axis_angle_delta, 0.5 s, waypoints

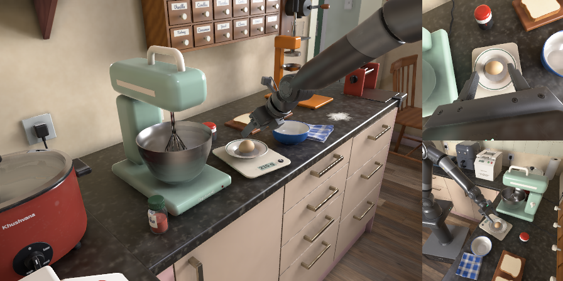R 668 -108 112, 64 -23 -74, -33 -94 0, 65. Camera 275 722 510, 50 -75 -43, -84 -54 -4

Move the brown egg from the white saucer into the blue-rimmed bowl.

position: 2.0 -0.5 -4.9
